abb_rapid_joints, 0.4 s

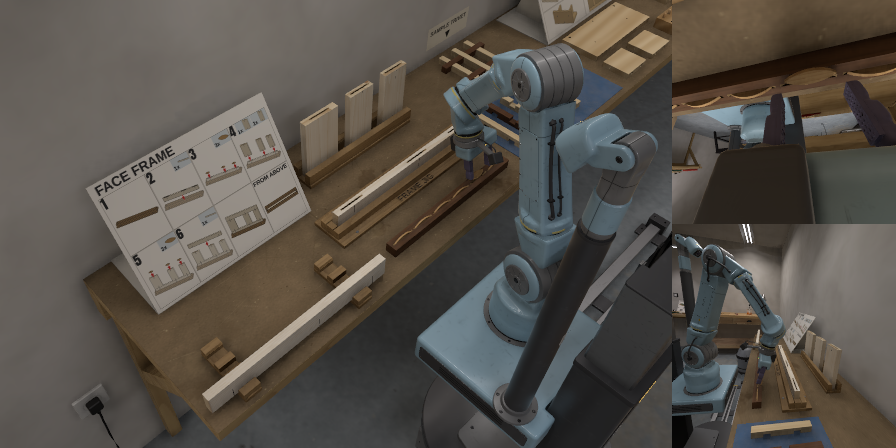R joints 13 13 -10 129 -22 62 -37, 342 -134 57, -26 0 -97, 1 -100 0, 58. Torso joints 391. Base. Camera -240 849 1158, 47 -44 -76, -69 -73 0
MoveAbsJ [13.1,12.6,-10.0,128.7,-21.6,62.0,-36.9], vmax, fine, tool0;
g_MoveTo 58.4;
Set_torso [390.6];
Set_base [0.0,0.0,0.0];

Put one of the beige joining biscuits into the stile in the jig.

MoveAbsJ [13.4,14.4,-10.1,129.9,-20.4,58.2,-36.1], vmax, fine, tool0;
Set_base [0.0,0.1,0.0];
